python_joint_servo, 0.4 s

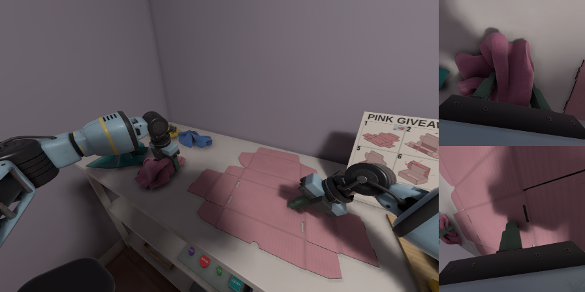R joints 115 23 -79 78 -83 66 -128, 618 -9 16, 7 55 -83, 0 -83 -55, 0. L joints 122 67 -85 88 83 -84 20, 574 481 23, 18 5 -98, -1 -100 -5, 63. Torso joints 283. Base. Head 29 30. Camera 229 45 410, 76 42 -49, 49 -87 0
right.servo_j([2.000, 0.397, -1.378, 1.355, -1.451, 1.145, -2.243])
right.gripper.move(0.000)
left.servo_j([2.136, 1.177, -1.490, 1.530, 1.445, -1.462, 0.345])
left.gripper.move(0.063)
torso.move(0.283)
base.move(0.000, 0.000, 0.000)
head.move(0.510, 0.518)

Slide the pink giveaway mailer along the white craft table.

right.servo_j([1.995, 0.395, -1.388, 1.346, -1.457, 1.151, -2.244])
left.servo_j([2.135, 1.169, -1.490, 1.522, 1.444, -1.462, 0.346])
